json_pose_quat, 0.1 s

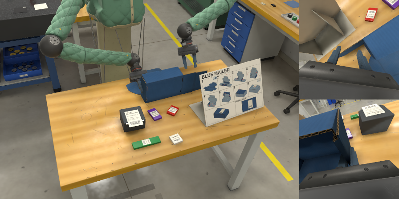R 694 -65 66, 88 0 -47, 0 -100 0, 8. L 722 223 194, 53 3 -84, -64 -64 -43, 50. Base. Camera 1864 -550 1177, -67 30 -68, 38 92 4
{"right": {"position": [0.694, -0.065, 0.066], "rotation": [0.000, 0.856, -0.002, 0.517], "gripper": 0.008}, "left": {"position": [0.722, 0.223, 0.194], "rotation": [0.130, -0.872, 0.403, -0.247], "gripper": 0.050}, "base": [0.000, 0.000, 0.000]}

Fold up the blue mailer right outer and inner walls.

{"right": {"rotation": [0.001, 0.856, -0.002, 0.518], "gripper": 0.000}, "left": {"position": [0.731, 0.231, 0.194], "rotation": [0.111, -0.910, 0.342, -0.208], "gripper": 0.052}, "base": [0.000, 0.000, -0.001]}
